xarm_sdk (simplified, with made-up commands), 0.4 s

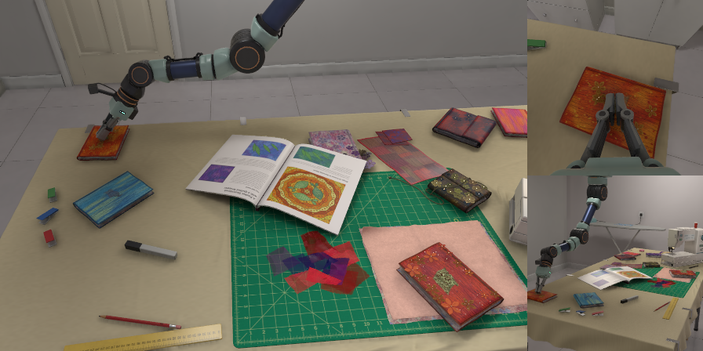R 18 -664 37, 19 -65 -73, -96 -29 0, 1. Camera 1079 -250 750, -76 5 -65, 8 100 -1
arm.set_servo_cartesian([17.9, -664.3, 37.1, 179.7, -42.8, -73.2])
arm.set_gripper_position(12)

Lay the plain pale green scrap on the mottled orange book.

arm.set_servo_cartesian([17.8, -664.5, 34.2, 179.7, -42.8, -73.3])
arm.set_gripper_position(235)
